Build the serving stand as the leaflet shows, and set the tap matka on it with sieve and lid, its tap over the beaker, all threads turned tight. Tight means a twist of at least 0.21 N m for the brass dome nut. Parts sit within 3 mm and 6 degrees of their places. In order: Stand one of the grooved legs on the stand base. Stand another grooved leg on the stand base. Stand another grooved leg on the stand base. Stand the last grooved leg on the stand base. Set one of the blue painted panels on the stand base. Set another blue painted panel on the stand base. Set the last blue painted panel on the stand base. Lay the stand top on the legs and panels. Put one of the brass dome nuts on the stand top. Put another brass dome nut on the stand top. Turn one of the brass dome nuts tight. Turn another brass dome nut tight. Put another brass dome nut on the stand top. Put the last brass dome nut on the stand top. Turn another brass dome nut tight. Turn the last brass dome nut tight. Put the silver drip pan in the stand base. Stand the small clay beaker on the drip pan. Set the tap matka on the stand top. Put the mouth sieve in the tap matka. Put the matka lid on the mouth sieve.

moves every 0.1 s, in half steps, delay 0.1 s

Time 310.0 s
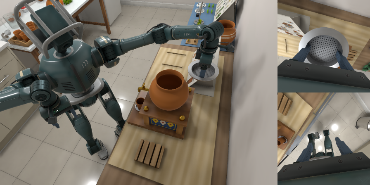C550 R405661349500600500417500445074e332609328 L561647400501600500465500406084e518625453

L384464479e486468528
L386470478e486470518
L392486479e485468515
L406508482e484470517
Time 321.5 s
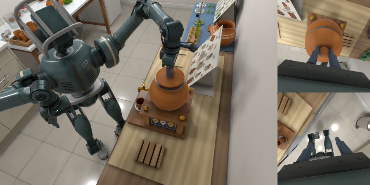C550 R405661348500600500417500445074e332609328 L524640394500600500465500406031e500596464

L500514500
L500512500
L500506500
hold
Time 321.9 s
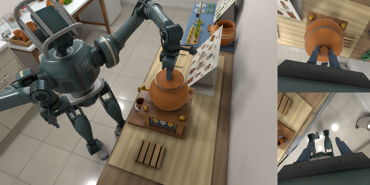C550 R405661349500600500417500445074e332609328 L524643393500600500465500406031e500597464

hold
L500500500
L500500500498500500521
hold
L500498502500500500500
hold
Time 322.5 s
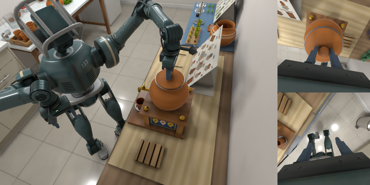C550 R405662349500600500417500445074e332609328 L524643393501600499465499406043e500597465

L498496500
L500478500
L502458502
L504444519
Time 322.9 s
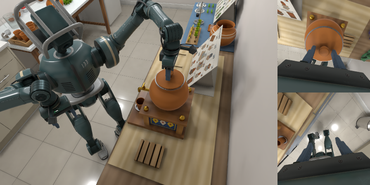C550 R405661349500600500417500445074e332609328 L524641394500600499465499406052e500596464

L508446540
L517482571
L522524596e516542585
L524548605e522562596
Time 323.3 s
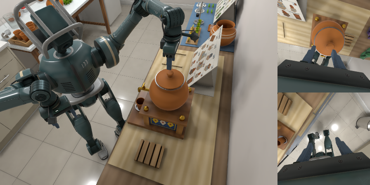C550 R405662348500600500417500445074e332609328 L526632402501600499465499406052e498596470

L523554602e511562592
L521556600502500500500e487544585
L521556600e472530580
L521558600e463520574
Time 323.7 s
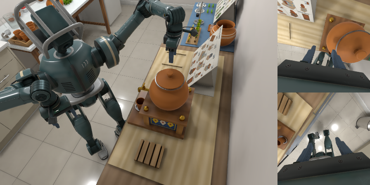C550 R405662349500600500417500445074e332609328 L531643424500600499465499406052e500608490

L521558600e464526568
L520554594e466532561
L518548583
L514536566
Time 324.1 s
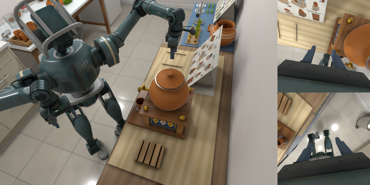C550 R405662349500600500417500445074e332609328 L535656445500600499465499406052e492615505

L510522545
L506512524
hold
hold
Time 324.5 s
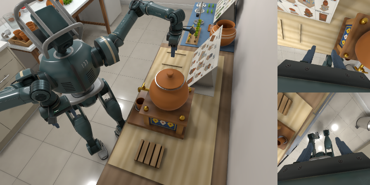C550 R405661349500600500417500445074e332609328 L538661455500600499465499406052e488617511

hold
hold
L505492476500498500462
L512484451
L517478426502498500500
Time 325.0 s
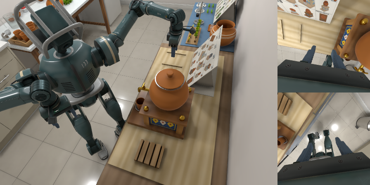C550 R405661349500600500417500445074e332609328 L538661454500600500466500406048e489617510

L520472408500496500500
L523472403500494500500e540460418
L523470403498494500500e522438409
L523468394498494500500e514434397
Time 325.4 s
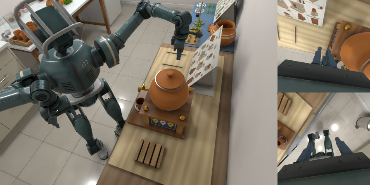C550 R405661349500600500417500445074e332609328 L542655436500600500469500405014e499613496

L525466385498494500500
L526466379498492500500
L524466376498492498500
L518476379498494498500e510494378
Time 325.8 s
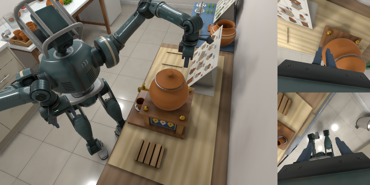C550 R405661349500600500417500445074e332609328 L548648412499600500474500404014e502601471

L508494387498496498500e516518397
L496514416498496500500e519526434
L485530460e514520489
L483530495e509510518
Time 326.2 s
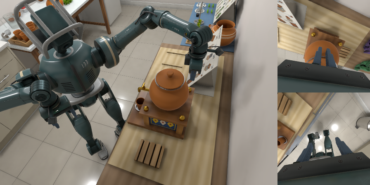C550 R405662348500600500417500445074e332609328 L549646389500600500477500403014e505603449

L489516504
hold
hold
hold
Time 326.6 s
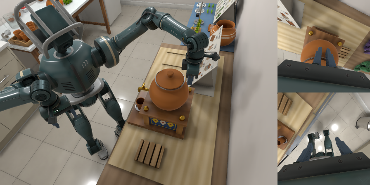C550 R405661349500600500417500445074e332609328 L547651388500600499478499403014e507604451

L493498503
L487500504
L485500503
L489500502
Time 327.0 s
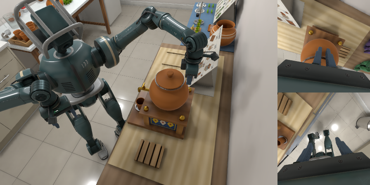C550 R405661348500600500417500445074e332609328 L546650389500600499478499403014e506603452

L494500501
L496500501
hold
hold
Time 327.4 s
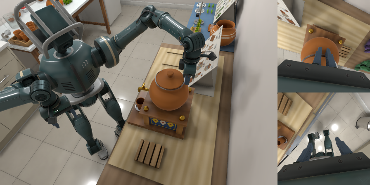C550 R405661348500600500417500445074e332609328 L544650389500600499478499403014e506603454

L498500500
hold
hold
L498500502
L496500501
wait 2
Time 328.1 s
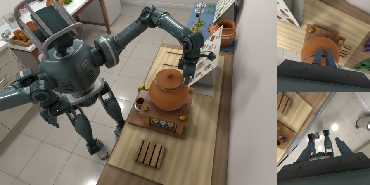C550 R405661348500600500417500445074e332609328 L543650389500600499478499403014e506603454

hold
L522492502
L545484509
L552480539
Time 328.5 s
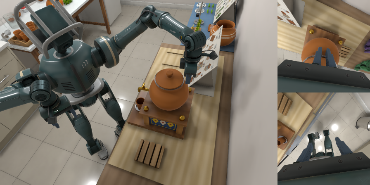C550 R405661349500600500417500445074e332609328 L546649390500600499478499403014e506603453

L549480573
L538482599
L526486609500500498538
L509490612e500520596
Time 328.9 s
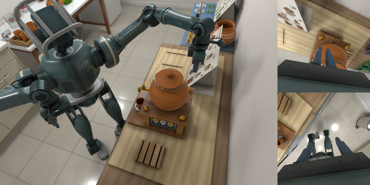C550 R405661349500600500417500445074e332609328 L555645406500600499478499403014e507605460

L493492611e497530601
L479496610e484530603
L467498608e470520600
L460498602e458508592
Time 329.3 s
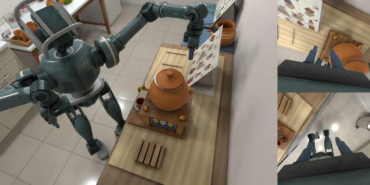C550 R405662349500600500417500445074e332609328 L553644430501600499477499403047e506610481

L459498594e448498579
L467500575e452494558
L477500555e460490539
L488500528e476490518
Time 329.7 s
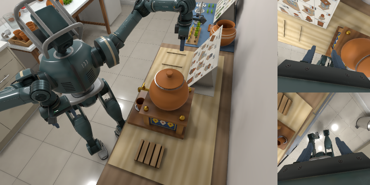C550 R405661349500600500417500445074e332609328 L546644448501600499477499403052e496611499

L496500509
hold
hold
hold
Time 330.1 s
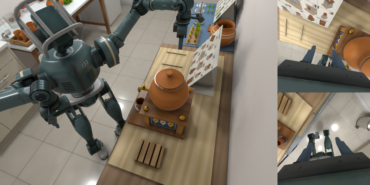C550 R405661348500600500417500445074e332609328 L545644450501600499477500403052e493610501

hold
hold
hold
hold
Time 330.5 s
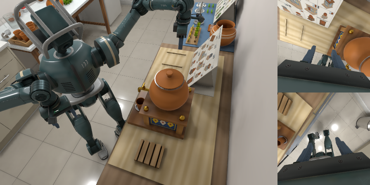C550 R405661348500600500417500445074e332609328 L545644450501600499477500403052e493610501

hold
hold
hold
hold
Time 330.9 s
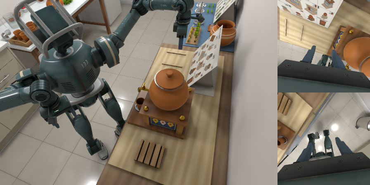C550 R405661349500600500417500445074e332609328 L545644450501600499477500403052e493610501

done
